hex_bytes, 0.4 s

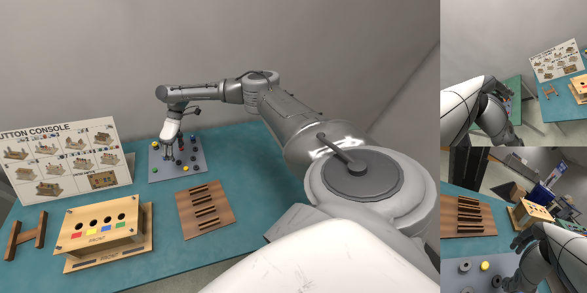R -187 601 527, 2 100 0, -41 0 -91, 57, tips 13 15 134, 25 89 136, 7 87 136, -11 43 71. L -609 137 -160, 0 100 0, 62 0 -79, 104, tips 9 10 133, 25 -112 135, 7 -113 135, -11 -113 131. Base. Head -38 47. Camera 1517, 0 73 68, 100 0 0

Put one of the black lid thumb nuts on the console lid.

75C78699B7E77DAC317AA7FB8098008007FD8008007FE80080D800801800800800800800800000800800800800800800800800800800800800800800800800800
